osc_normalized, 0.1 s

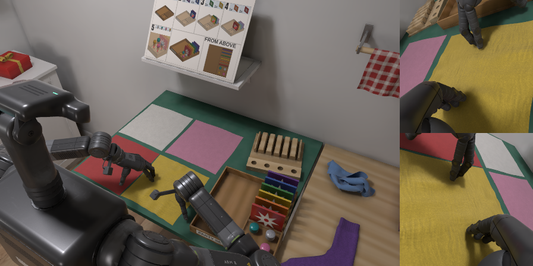R 369 -59 21, -5 -5 -100, 71 70 -8, 96, tips 15 -12 123, 22 105 124, 4 106 125, -13 107 121, -28 104 102. L 371 149 22, -5 6 -100, -70 71 7, 96, tips 15 12 123, 21 -105 124, 4 -106 126, -13 -106 121, -28 -104 103. Base. Camera -153 -475 956, 63 40 -67, 51 -86 -3

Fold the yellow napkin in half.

[0.000, 0.001, -0.010, 0.000, 0.000, 0.000, -0.99, 0.000, 0.000, 0.000, 0.000, 0.000, 0.000, 0.000, 0.000, 0.000, 0.000, 0.000, 0.000, 0.000, 0.000, 0.000, 0.000, 0.000, -0.010, 0.000, 0.000, 0.000, -1.00, 0.000, 0.000, 0.000, 0.000, 0.000, 0.000, 0.000, 0.000, 0.000, 0.000, 0.000, 0.000, 0.000, 0.000, 0.000, 0.000, 0.000, 0.000]
